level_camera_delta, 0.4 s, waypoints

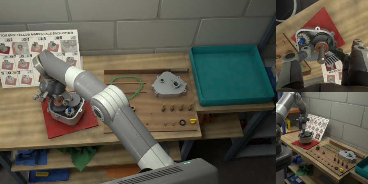R -319 1285 779, 0 100 -1, -93 1 37, 47, tips 0 -37 176, 30 105 172, 0 33 178, -30 95 176. Base. Camera 1441, 4 84 54, 100 -4 0

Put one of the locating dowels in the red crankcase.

R500492500500500500503t500499500i500512492m500502500r500524486 B500500500
